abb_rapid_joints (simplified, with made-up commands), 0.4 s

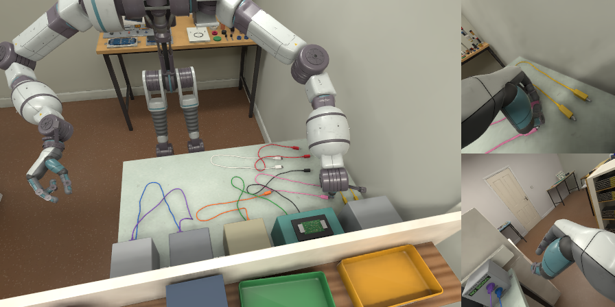R joints -5 60 -7 123 -14 -38 147, 607 -395 161, 74 51 -44, 57 -82 1, 12, tips 22 35 153, 23 80 155, 8 55 93. L joints 80 46 -92 55 69 -99 169, 673 611 -2, 7 16 -99, 90 -44 -1, 1, tips 25 -41 132, 27 -71 135, 9 -54 83. Torso joints 536. Base. Camera 1180 28 943, -63 17 -76, 21 98 4
T_ROB_R: MoveAbsJ [-5.3,59.6,-6.8,122.8,-14.0,-38.3,146.5], v10, fine, tool0;
T_ROB_R: g_MoveTo 11.6;
T_ROB_R: Set_thumb [21.9,35.5,153.1];
T_ROB_R: Set_index [23.3,80.5,154.7];
T_ROB_R: Set_middle [8.3,54.5,93.2];
T_ROB_L: MoveAbsJ [79.8,46.5,-91.6,54.6,69.1,-99.1,169.1], v10, fine, tool0;
T_ROB_L: g_MoveTo 0.8;
T_ROB_L: Set_thumb [24.6,-41.2,132.2];
T_ROB_L: Set_index [27.3,-70.6,135.0];
T_ROB_L: Set_middle [8.9,-54.2,82.7];
Set_torso [536.1];
Set_base [0.0,0.0,0.0];

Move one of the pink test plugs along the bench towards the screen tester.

T_ROB_R: MoveAbsJ [-5.4,59.6,-6.8,122.8,-14.1,-38.3,146.6], v10, fine, tool0;
T_ROB_R: g_MoveTo 11.7;
T_ROB_R: Set_thumb [21.8,34.8,153.8];
T_ROB_R: Set_index [23.3,81.0,154.8];
T_ROB_R: Set_middle [8.3,54.6,93.3];
T_ROB_L: MoveAbsJ [82.6,50.1,-92.3,63.6,69.3,-102.1,171.0], v100, fine, tool0;
T_ROB_L: g_MoveTo 0.0;
T_ROB_L: Set_thumb [24.7,-43.9,131.9];
T_ROB_L: Set_index [27.7,-67.7,133.7];
T_ROB_L: Set_middle [8.9,-55.2,79.0];
